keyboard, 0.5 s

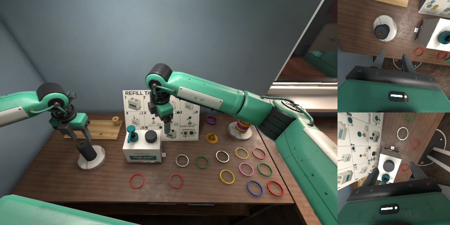R -28 461 402, 0 100 0, 43 0 -90, 90. L -353 498 352, 0 100 0, 100 0 -3, 51. Base. Camera 749, 0 71 70, 100 0 0

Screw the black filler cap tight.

R> d3 r2 s1
